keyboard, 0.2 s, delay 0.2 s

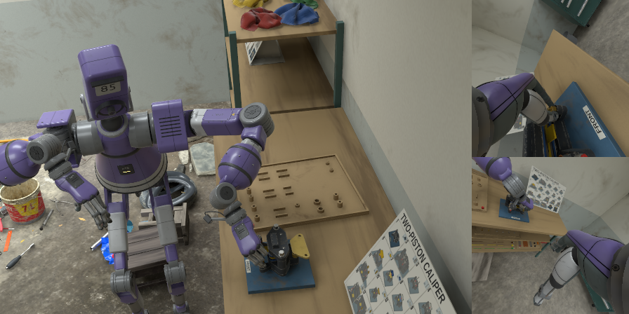R -469 925 1149, 1 100 0, 83 -1 -56, 96, tips 15 -12 123, 21 106 124, 4 106 125, -13 107 122. L -7 1121 1130, 50 86 4, -15 4 99, 4, tips 16 -33 124, 16 -60 126, 7 -45 62, -10 -42 57. Base. Camera 2014, -4 55 83, 100 7 0

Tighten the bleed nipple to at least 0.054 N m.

L> q19 z6
